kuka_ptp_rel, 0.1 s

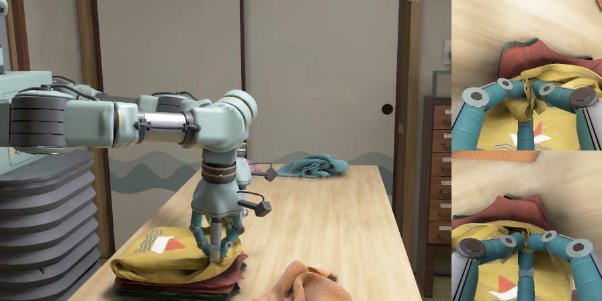R joints 97 31 -104 70 -102 99 -35, 585 -208 909, -10 13 -99, -76 -65 -1, 4, tips 0 -10 144, 8 5 143, -9 4 143. L joints 83 -2 -75 53 -135 116 -22, 575 -67 909, -8 -14 -99, 79 -61 2, 8, tips 0 13 145, 10 -3 145, -9 -7 145. Torso joints 322. Base. Camera 796 -1118 1290, -20 96 -20, 98 19 -3

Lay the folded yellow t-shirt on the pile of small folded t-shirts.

R: PTP_REL {A1 -0.63, A2 -0.31, A3 0.00, A4 -0.69, A5 -0.03, A6 -0.47, A7 -0.19}
R: GRIP(0.0)
L: PTP_REL {A1 -0.31, A2 -0.35, A3 -0.18, A4 -1.54, A5 0.45, A6 -0.57, A7 -0.87}
L: GRIP(0.0)
